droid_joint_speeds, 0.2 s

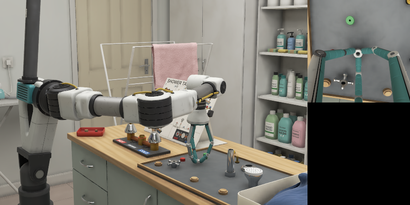R joints 102 74 -91 95 -88 94 -50, 507 -409 907, 0 0 -100, -32 -95 0, 15, tips 0 -15 199, 11 6 199, -12 6 199. Torso joints 272. Base. Camera -575 -1607 1430, 58 79 -18, 81 -59 -1

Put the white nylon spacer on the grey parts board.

[-0.03, 0.01, 0.00, 0.01, -0.01, -0.03, 0.00, 1.00, 0.000, -0.036, 0.013, 0.047, 0.028, 0.024, -0.045, 0.035, 0.025, 0.000, 0.000, 0.000, 0.00]
